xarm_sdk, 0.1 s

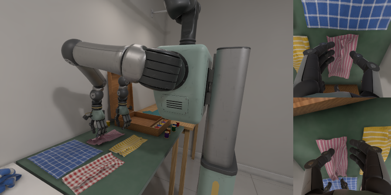R 494 -154 69, 0 0 -100, -100 7 0, 39, tips 0 -29 145, 23 28 146, 0 28 146, -23 28 146. L 547 21 67, -1 0 -100, 100 -7 -1, 40, tips 0 30 145, 23 -27 147, 0 -28 147, -23 -28 147. Base. Camera -89 622 437, 45 -88 -16, -88 -47 5
right.set_servo_cartesian([493.8, -153.8, 69.3, -180.0, 0.0, -94.1])
right.set_gripper_position(264)
right.move_thumb(0.0, -29.3, 144.6)
right.move_index(23.0, 27.7, 146.1)
right.move_middle(0.0, 27.5, 146.5)
right.move_ring(-23.0, 27.8, 146.3)
left.set_servo_cartesian([547.2, 21.5, 67.5, -179.6, 0.3, 86.2])
left.set_gripper_position(267)
left.move_thumb(0.0, 29.6, 145.1)
left.move_index(23.0, -27.5, 147.0)
left.move_middle(0.0, -27.8, 146.8)
left.move_ring(-23.0, -28.3, 147.0)
base.move(0.0, 0.0, 0.0)

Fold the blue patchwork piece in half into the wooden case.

right.set_servo_cartesian([493.4, -153.8, 69.5, -180.0, 0.0, -94.1])
right.set_gripper_position(266)
right.move_thumb(0.0, -29.5, 144.5)
right.move_index(23.0, 27.8, 146.1)
right.move_middle(0.0, 26.8, 146.4)
right.move_ring(-23.0, 27.9, 146.2)
left.set_servo_cartesian([546.7, 21.4, 67.6, -179.6, 0.3, 86.2])
left.set_gripper_position(270)
left.move_thumb(0.0, 30.1, 144.8)
left.move_index(23.0, -27.6, 147.0)
left.move_middle(0.0, -27.4, 146.8)
left.move_ring(-23.0, -28.4, 147.0)
base.move(5.3, -2.1, 2.0)
